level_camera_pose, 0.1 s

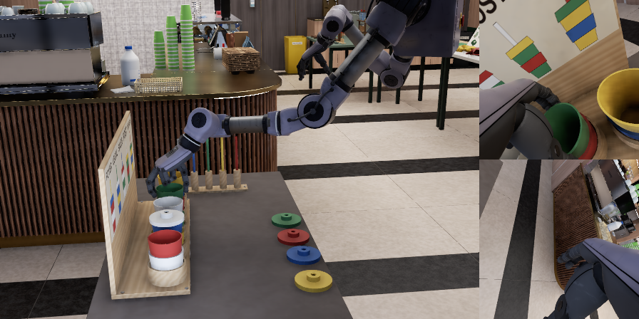R 279 335 2100, 23 95 21, -87 10 49, 96, tips 15 -12 123, 26 105 124, 5 106 125, -16 106 122, -40 102 103. L -213 561 1506, 0 100 0, 96 0 26, 76, tips 15 -2 124, 25 -93 125, 5 -93 125, -12 -42 56, -28 -40 51. Base. Camera 670, -1 30 95, 100 2 0
R570584775523595521413510549096t500500500i500500500m500500500r500500500l500500500 L447640626500600500596500526076t500500500i500500500m500500500r500500500l500500500 B500500500

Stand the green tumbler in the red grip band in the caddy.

L447640626500600500596500526092t500509500i501492500m500492500r500501505l500501504
